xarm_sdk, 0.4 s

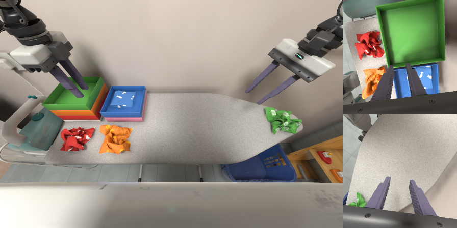R 442 -310 1036, 0 25 -97, 87 48 12, 48. L 454 331 1050, 0 0 -100, 100 0 0, 31. Base. Head 0 55. Camera 142 0 1342, 57 0 -82, 0 -100 0
right.set_servo_cartesian([442.0, -310.5, 1036.1, 173.1, -12.4, 120.1])
right.set_gripper_position(319)
left.set_servo_cartesian([454.1, 331.3, 1050.0, -179.9, -0.1, 89.8])
left.set_gripper_position(204)
base.move(0.0, 0.0, 0.0)
head.move(0.0, 54.9)

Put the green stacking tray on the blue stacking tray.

right.set_servo_cartesian([426.9, -377.3, 1030.4, 174.3, -7.9, 125.5])
left.set_servo_cartesian([436.3, 367.9, 1050.1, -179.8, -0.2, 89.8])
base.move(0.2, 0.0, 0.0)
